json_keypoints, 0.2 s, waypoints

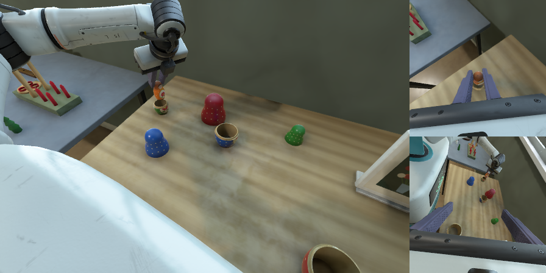R 270 -146 410, 25 74 -62, 94 -4 34, 128. L 497 469 124, 21 54 -82, 93 -36 0, 25. Base. Head 33 48. Camera 136 43 448, 56 36 -75, 55 -84 0
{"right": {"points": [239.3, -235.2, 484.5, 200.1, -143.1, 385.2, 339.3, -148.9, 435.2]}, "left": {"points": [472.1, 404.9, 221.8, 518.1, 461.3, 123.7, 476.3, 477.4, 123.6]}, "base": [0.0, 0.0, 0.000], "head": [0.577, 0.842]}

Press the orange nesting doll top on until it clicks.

{"right": {"points": [239.3, -235.1, 484.5, 200.2, -143.0, 385.1, 339.4, -148.9, 435.1]}, "left": {"points": [459.8, 407.6, 216.2, 505.9, 460.5, 117.5, 477.7, 475.5, 117.6]}, "head": [0.575, 0.842]}
